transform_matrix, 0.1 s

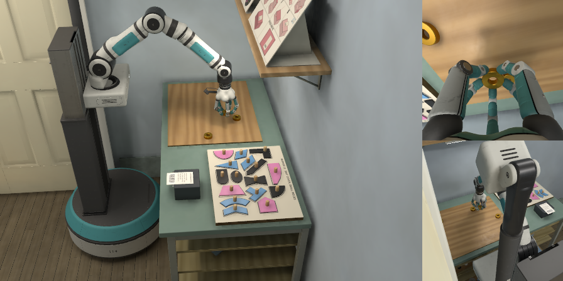R 668 -60 83, 5 1 -100, 92 38 5, 37, tips 0 -25 146, 25 -8 147, 16 22 146, -16 22 146, -25 -8 147. Base. Camera 429 -1985 1353, 7 80 -60, 100 -9 -1
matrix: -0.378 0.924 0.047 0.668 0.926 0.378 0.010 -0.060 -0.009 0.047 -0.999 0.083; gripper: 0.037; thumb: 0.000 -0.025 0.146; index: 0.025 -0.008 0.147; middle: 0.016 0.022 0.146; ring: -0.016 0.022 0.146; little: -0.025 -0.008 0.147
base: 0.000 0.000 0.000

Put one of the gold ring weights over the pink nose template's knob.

matrix: -0.378 0.925 0.046 0.659 0.926 0.378 0.004 -0.116 -0.013 0.044 -0.999 0.084; gripper: 0.022; thumb: 0.000 -0.013 0.140; index: 0.006 -0.003 0.138; middle: 0.006 0.006 0.136; ring: -0.005 0.008 0.137; little: -0.007 -0.001 0.137
